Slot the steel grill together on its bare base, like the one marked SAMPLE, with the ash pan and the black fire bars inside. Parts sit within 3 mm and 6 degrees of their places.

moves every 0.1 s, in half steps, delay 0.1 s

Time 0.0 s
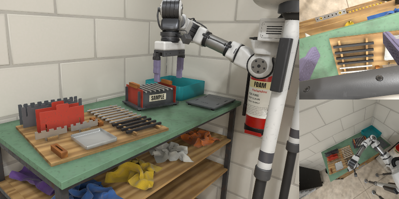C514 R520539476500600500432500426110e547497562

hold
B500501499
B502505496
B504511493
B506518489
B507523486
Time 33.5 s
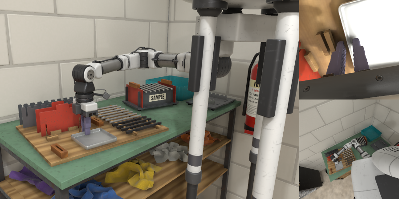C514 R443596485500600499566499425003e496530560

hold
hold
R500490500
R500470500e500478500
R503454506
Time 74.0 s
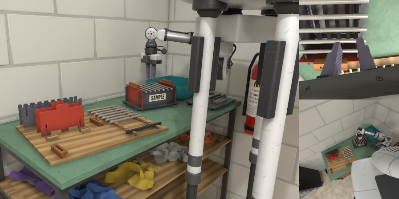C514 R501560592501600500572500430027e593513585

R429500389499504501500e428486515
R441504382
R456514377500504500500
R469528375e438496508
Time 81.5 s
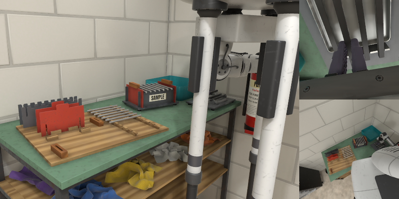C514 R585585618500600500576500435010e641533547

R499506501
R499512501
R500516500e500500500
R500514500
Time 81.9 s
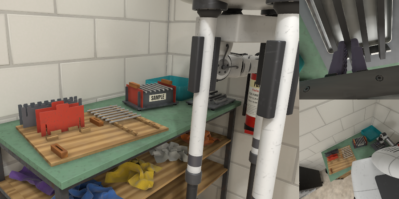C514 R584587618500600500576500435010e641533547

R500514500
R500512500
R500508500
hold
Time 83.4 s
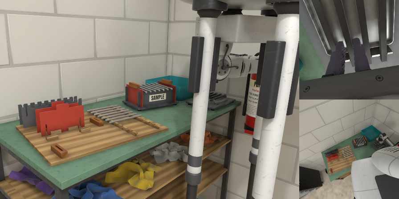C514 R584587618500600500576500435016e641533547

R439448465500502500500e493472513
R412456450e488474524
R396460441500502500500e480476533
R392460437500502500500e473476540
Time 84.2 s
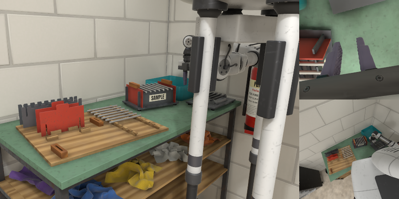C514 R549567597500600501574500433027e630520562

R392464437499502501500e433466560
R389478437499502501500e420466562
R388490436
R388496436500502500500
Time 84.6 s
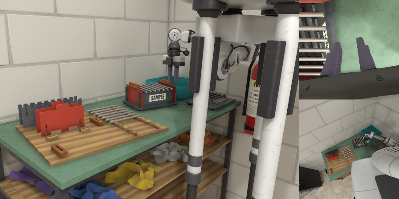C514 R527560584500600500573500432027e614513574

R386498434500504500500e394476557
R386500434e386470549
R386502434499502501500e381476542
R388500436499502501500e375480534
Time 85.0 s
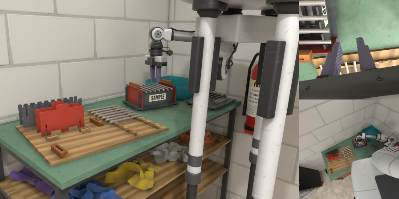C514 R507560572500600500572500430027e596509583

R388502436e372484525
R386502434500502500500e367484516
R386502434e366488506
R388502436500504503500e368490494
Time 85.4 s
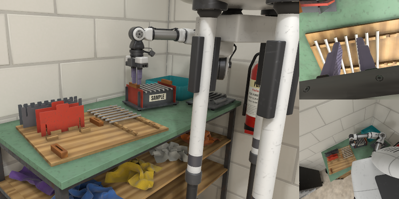C514 R481561556501600500571499429027e562504588

R388504436e374494486
R386502434e372496476
R386502434500502500500e374498467
R388502436e376500457
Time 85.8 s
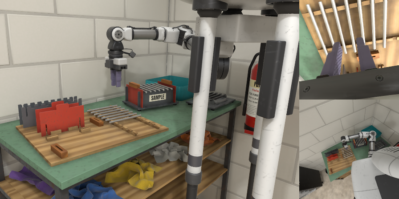C514 R458561543500600500569500428027e536503583

R388504436500504500500e382504450
R388502436e386510443
R388502436e392510434
R386504437500502503500e399508427
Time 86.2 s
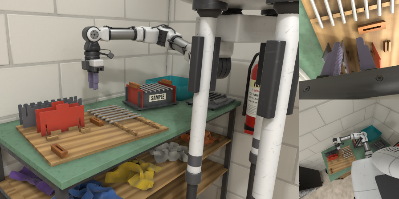C514 R435562529501600500568499427027e512505571

R386506437e400514417
R386508437501502501500e404520407
R399512444500502500500e419522411
R421514456e438518423
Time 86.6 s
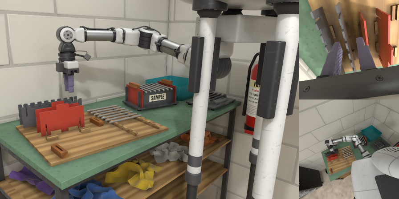C514 R413563515501600500567499426027e492508552

R450512475
R476506491
hold
hold
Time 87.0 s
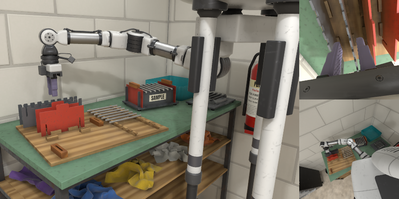C514 R404565510501600500566499425027e487510545

R501500501
R500508500
R499524501
R499540501
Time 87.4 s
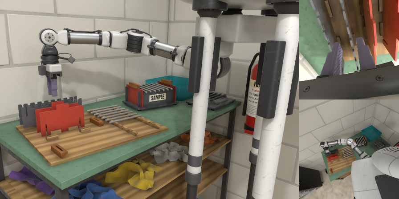C514 R404565510501600500566500425027e487510545

R500546503
R500546503
R500544500e503516506
R500542500
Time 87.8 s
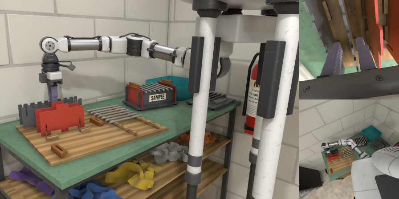C514 R404575510501600500566499425027e487516546

R500532500
R500522500
hold
hold
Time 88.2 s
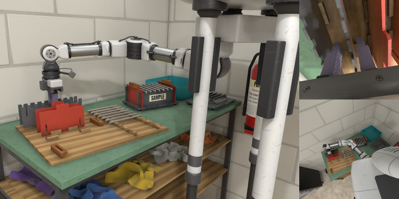C514 R404581510501600500566500425027e487518547

hold
R500500500500500500474
hold
hold
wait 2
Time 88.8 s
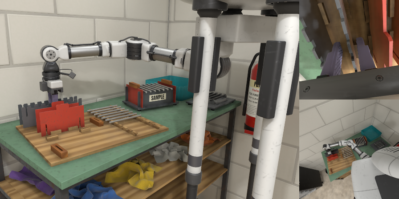C514 R404581510501600500566500425013e487518547

hold
R500496500
R500480500
R500458500
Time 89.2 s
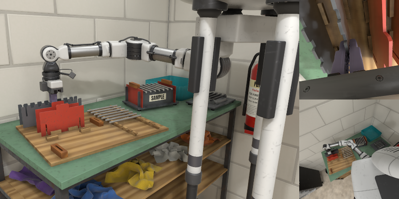C514 R404581510501600500566499425004e487518547

R503440503
R511436505e510464507
R530424515e528454526
R549414527e542448543
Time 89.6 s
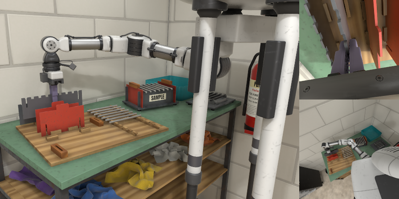C514 R406569512501600500566500425004e489511549

R568404539e558448558
R581406543500498500500e568446562
R591416547e577452564
R598432551500498500500e588458567
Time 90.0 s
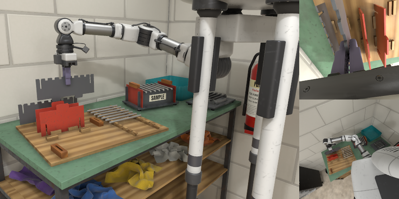C514 R419553519500600500567500426004e498503558

R608458557500498500500e598472570
R615478561e610482570
R619490563501498499500e617490566
R621490561e619494557
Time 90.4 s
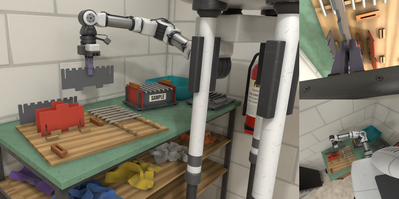C514 R441545531499600500568501427004e518497572

R621492561499498499500e623500550
R621492561499498499500e627506543
R621492561499496499500e630508534
R622494560e634512524
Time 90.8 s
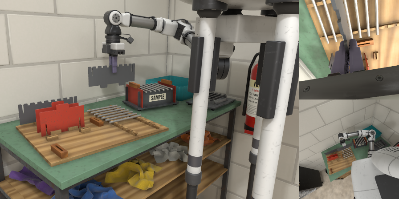C514 R465544544499600500569500428004e542497583

R622500560e636520516
R621506558500498500500e636530507
R619512560e637534497
R619516560500498500500e635542487
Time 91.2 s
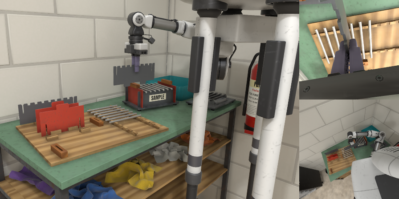C514 R492546558499600500571501429004e577503586

R621518558e642516466
R619520557501498499500e641506452
R619520557501498499500e634520445
R618520556e625520434
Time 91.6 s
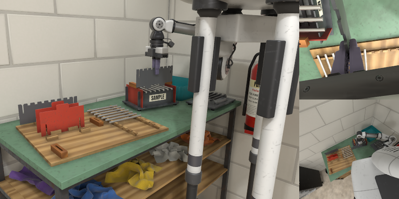C514 R513550568499600501572501430004e598506581

R619518557499498499500e619510423
R621518556e605516420
R619518554500498500500e594530421
R618520556500498500500e585510412
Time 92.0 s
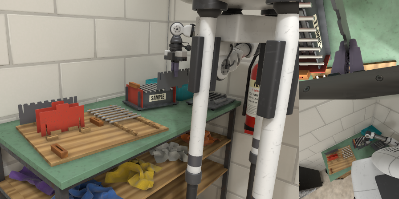C514 R537554580500600500573500431004e623510567

R619518557500498500500e571502413
R621518556e563516419
R621518553501498499500e552534430
R619518554e542532438
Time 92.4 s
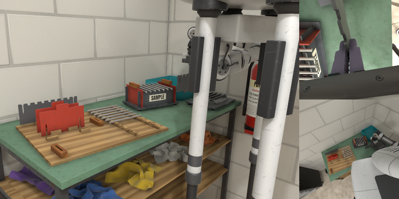C514 R561559592500600500574500433004e638514550

R619518554500498500500e531528447
R619520554e525526453
R619520554500498500500e521518457
R618520553e513518471
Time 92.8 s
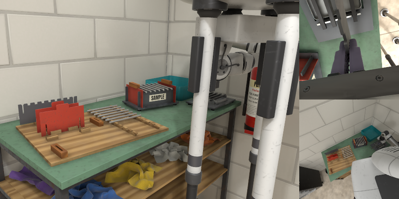C514 R588565604500600500575500434004e647521536

R606530548501498499500e512524476
R586540540e507528487
R553548525e504526493
R522544512500500500500e501522499
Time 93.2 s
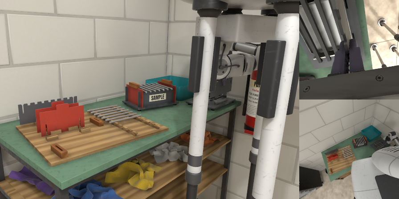C514 R605571612500600501576500435004e648525533

R503528503e500514500
R499510501e501506499
Re499498501
hold
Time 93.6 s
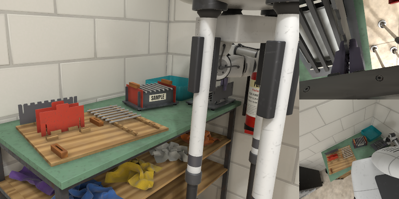C514 R607577613500600501576500435004e648528532

hold
hold
R499494499
hold
R500494500
R500494500
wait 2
R501498499
R503502497
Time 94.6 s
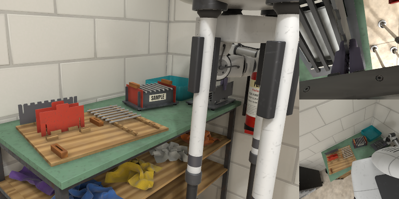C514 R607577613500600500576500435004e648528532

R503506497
R500508497
R499506499
R499504501
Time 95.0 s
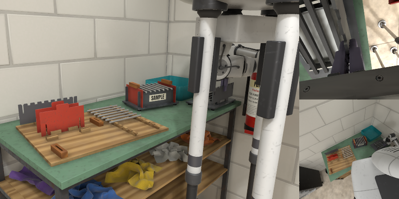C514 R607579613500600500576500435004e649529532

R499500501
R499498501
R497498500
R497500500
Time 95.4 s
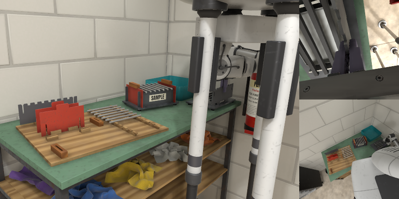C514 R607580613500600500576500435004e648530532

R497502500
R500504500
R500506500
R501508499
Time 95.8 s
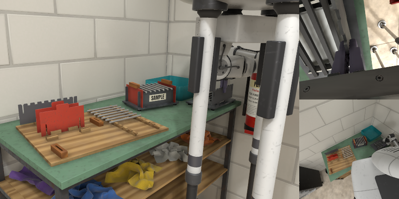C514 R607581613501600500576500435004e648530533

R500508500
hold
hold
R500500500500500500512
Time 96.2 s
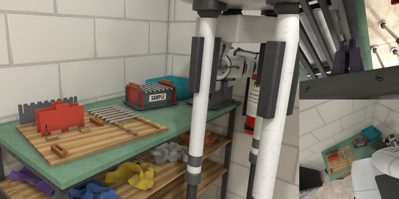C514 R607583613500600500576500435004e648531532

hold
hold
hold
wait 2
R500498500
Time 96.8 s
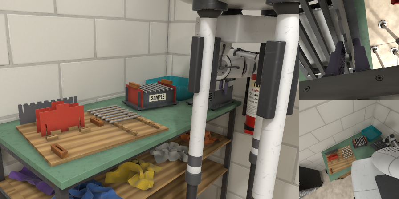C514 R607583613500600500576500435016e648531532

R500474500e501482499
R497446497500500500510e501470501
R477430489e499462504
R450430478e497462506
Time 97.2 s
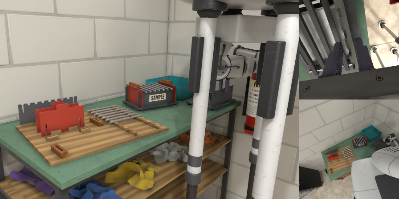C514 R606576612500600500576500435026e648526533

R417450466500502500500e492472517
R394472455e491482522
R380486450499502501500e485484533
R378490449499502501500
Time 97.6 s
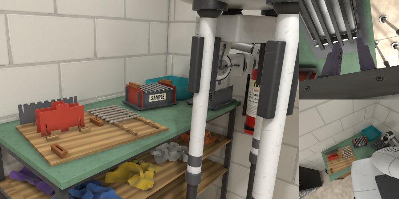C514 R592567606500600501575500434026e647522535

R377490447
R377490447500502500500e468486560
R377490447e460474566
R378490449499504501500e447472574
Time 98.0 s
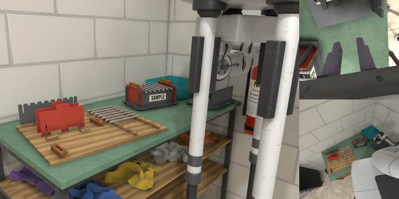C514 R564565594501600501574500433026e640518549

R378490449e437474578
R378490449e430472580
R378490449501502501500e418472582
R378490449e405470581
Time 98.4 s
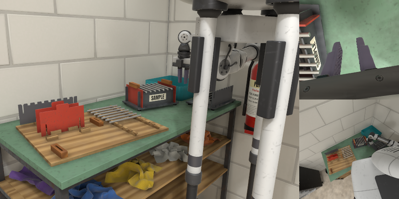C514 R539562583500600500573500432026e625512565

R378490449499502501500e396468575
R378490449499502501500e386466569
R378492449499504501500e379470562
R378494449e371472552
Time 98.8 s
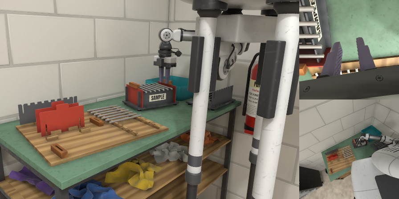C514 R515560572500600501572500431026e602505579

R378498449e367478542
R378500449500502500500e362482533
R378502449e361486523
R378504449500502503500e363490511
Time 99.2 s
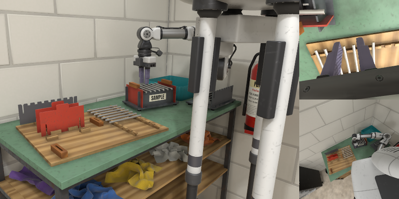C514 R490560561501600500571499429026e573501586

R378506449500502503500e366492500
R378506449e364498490
R379506447500502500500e366502482
R378506449499504501500e372506473
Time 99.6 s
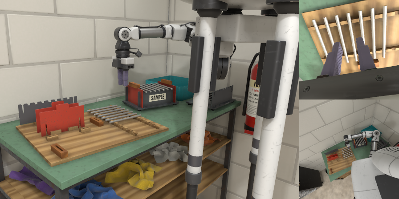C514 R468561551500600500570500429026e552500586

R378504449e377508464
R378506449500502503500e380512456
R378506449501502501500e381514446
R378506451e388518438
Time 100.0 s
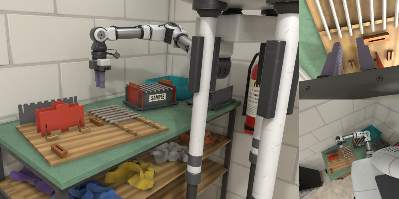C514 R444562540500600500568499427026e526501578

R378506451501502501500e392518428
R378506451e396520418
R377506450499502501500e397524406
R381506451e405526397
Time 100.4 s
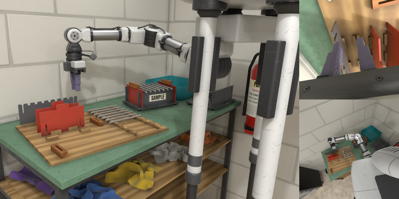C514 R416564527501600500567500426026e497506558

R398506459501502501500
R421504470
R456502486
R483502498
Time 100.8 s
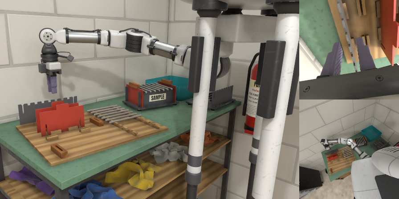C514 R398564519501600500566500425026e485510542

hold
hold
hold
hold
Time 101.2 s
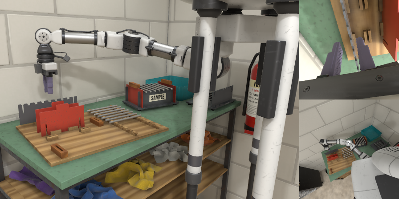C514 R396565519500600501566500425026e484511540

R499516501
R499534501
R499546501
R500548500
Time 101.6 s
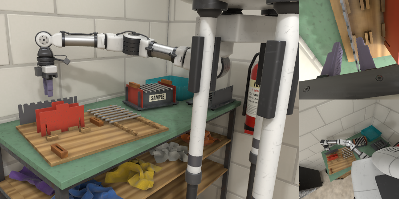C514 R396569519500600501566500425026e484512540

R500546500
R500546500e502514504
R500538500
R500528500
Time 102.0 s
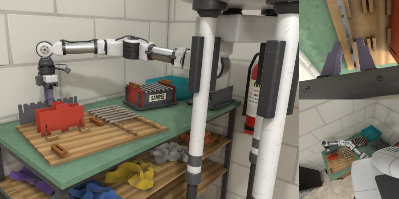C514 R396578519500600501566500425026e484517541

hold
hold
R500500500
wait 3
R500500500500500500474
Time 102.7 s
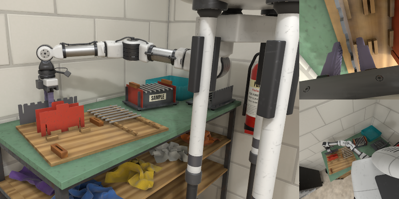C514 R396581519500600501566500425026e484518541

hold
hold
hold
hold
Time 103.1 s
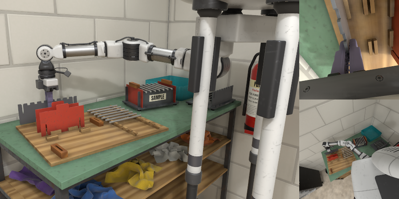C514 R396581519500600501566500425004e484518541

hold
R500488500
R500468500
R503448503
R510438507
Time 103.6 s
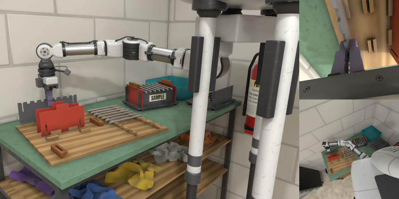C514 R396578519501600500566500425004e484517541

R532438519
R565446539e555458573
R591452558499498501500e580456599
R607454565e594458602
